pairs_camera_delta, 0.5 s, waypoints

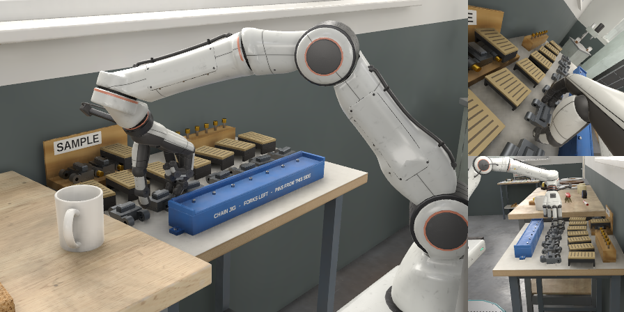R -168 85 1337, -2 95 31, 60 -24 76, 66, tips 21 22 177, 34 110 178, 9 110 178, -14 57 94, -30 56 85. Base. Camera 538, 2 -95 -32

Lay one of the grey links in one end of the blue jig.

position x=+0 y=+0 z=+0 rotation rx=+0.0 ry=+0.0 rz=+0.1 grip=-24 thumb thumb_x=+1 thumb_y=+14 thumb_z=-1 index index_x=+0 index_y=-9 index_z=-1 middle middle_x=+0 middle_y=-8 middle_z=-1 ring ring_x=+0 ring_y=+0 ring_z=-2 little little_x=+0 little_y=+0 little_z=-2 | base forward=+0 left=+0 turn_left=+0.0
